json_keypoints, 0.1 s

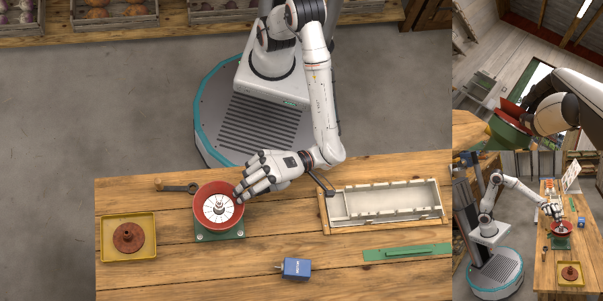R 679 65 140, 60 -65 -46, 30 -35 89, 0, tips 22 62 175, 33 82 178, 10 81 178, -14 61 80, -31 60 72. Base. Camera 1255 158 1764, -39 -10 -91, -30 95 3
{"arm": {"points": [607.1, 143.7, 195.2, 676.4, 68.9, 131.3, 682.4, 61.8, 149.1], "thumb": [21.8, 61.8, 175.1], "index": [33.3, 81.6, 177.9], "middle": [10.2, 80.9, 178.5], "ring": [-14.1, 61.3, 79.6], "little": [-30.9, 59.8, 72.4]}, "base": [0.0, 0.0, 0.000]}

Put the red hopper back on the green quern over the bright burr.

{"arm": {"points": [607.0, 144.7, 188.2, 676.4, 69.6, 124.6, 682.3, 62.6, 142.4], "thumb": [23.5, 84.6, 165.2], "index": [31.0, 68.4, 172.8], "middle": [8.4, 66.0, 170.6], "ring": [-14.7, 61.0, 79.7], "little": [-30.3, 59.8, 72.5]}, "base": [0.1, 0.0, 0.000]}
